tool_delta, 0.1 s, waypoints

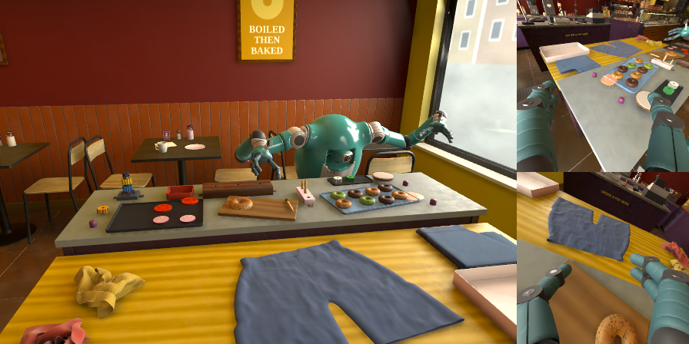R 37 477 1345, 18 44 -88, -85 -37 -36, 85, tips 0 -55 145, 12 46 146, -12 49 147. L 927 425 1762, -47 32 -82, -87 -1 49, 126, tips 0 75 145, 12 -74 147, -12 -74 147. Base. Camera 1514, 0 33 94, 100 0 0

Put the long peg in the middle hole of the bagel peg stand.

R480479493509488501475t500511499i500483484m500484485 L500500500 B500500500
